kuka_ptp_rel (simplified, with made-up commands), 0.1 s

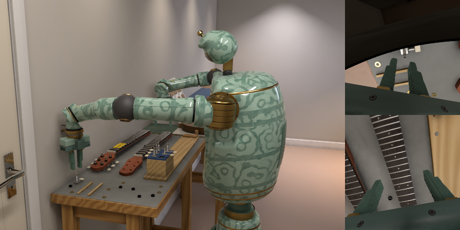R joints 115 71 -119 90 -112 93 -99, 470 -474 102, -1 0 -100, -100 3 1, 76. L joints 101 14 -116 45 137 -90 27, 639 186 81, 0 0 -100, -46 -89 0, 22. Torso joints 325. Base. Camera -90 1447 606, 25 -94 -22, -97 -26 1

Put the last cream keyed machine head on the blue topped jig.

R: PTP_REL {A1 -0.04, A2 -0.07, A3 0.00, A4 -0.09, A5 0.04, A6 -0.02, A7 -0.01}
L: PTP_REL {A1 -0.34, A2 -0.14, A3 0.06, A4 -0.33, A5 -0.18, A6 0.18, A7 -0.20}
